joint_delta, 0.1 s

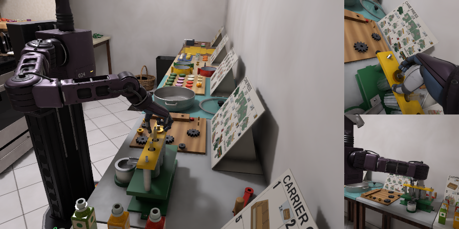R joints 79 53 -80 98 84 -55 -1, 544 -152 1009, 0 1 -100, 71 71 1, 42, tips 13 11 104, 20 66 105, 5 65 105, -8 34 51, -18 33 46. Torso joints 703. Base. Camera 863 -798 1408, -35 83 -43, 92 39 2

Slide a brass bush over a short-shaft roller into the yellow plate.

R500500500500500501500499t500501500i500501500m500501500r500500503l500500502 B500500500
